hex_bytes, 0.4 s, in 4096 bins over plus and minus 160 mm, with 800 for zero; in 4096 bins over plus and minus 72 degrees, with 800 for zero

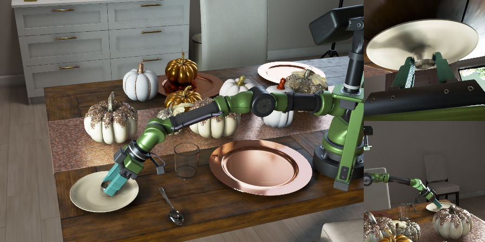R -198 756 1047, -63 76 -15, 24 0 -97, 44. Camera 1552, 1 46 89, 100 -2 0

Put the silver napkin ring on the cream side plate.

8037FB8078048037FC473
